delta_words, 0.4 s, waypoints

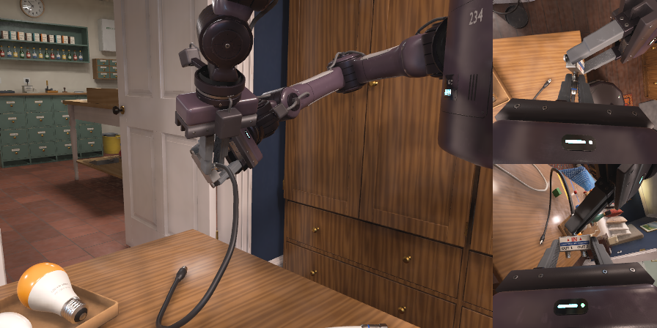R -61 133 657, -43 29 -85, -50 -86 -4, 54. L -53 125 622, -11 90 43, 86 -13 50, 11. Base. Camera 294, 0 20 98, 100 -1 0

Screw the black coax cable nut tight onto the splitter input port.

R up 1 away 1 tipaway 0 close 14 L right 1 down 2 tipnear 1 tipleft 1 close 4 B501500500
